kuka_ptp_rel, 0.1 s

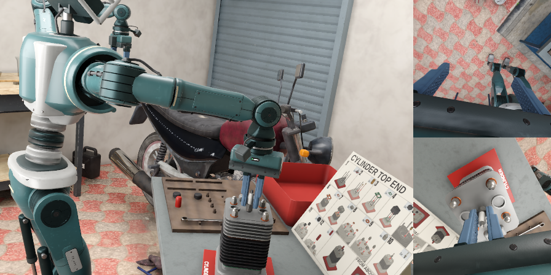R joints 61 109 -70 86 -80 83 -62, 246 -661 207, 0 0 -100, -63 77 0, 16. L joints -9 120 26 112 123 -92 32, 357 348 370, 0 0 -100, 0 -100 0, 110. Torso joints 484. Base. Camera -396 -1345 592, 57 78 -26, 82 -56 12

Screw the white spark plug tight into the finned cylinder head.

R: PTP_REL {A1 -1.07, A2 0.21, A3 0.55, A4 0.11, A5 0.47, A6 -0.44, A7 12.40}
R: GRIP(12.9)
